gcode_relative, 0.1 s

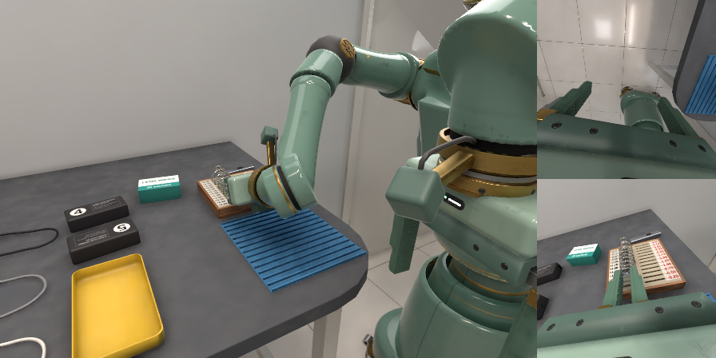R 608 -150 70, 13 -92 -37, -99 -13 0, 13. L 532 282 136, 0 0 -100, 0 -100 0, 110. Camera 752 435 358, -30 -86 -42, -94 33 -1

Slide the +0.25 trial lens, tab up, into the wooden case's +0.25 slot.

T1 G91 G1 X0.3 Y-0.1 Z-1.2 A0.0 B0.0 C0.0 S10.6
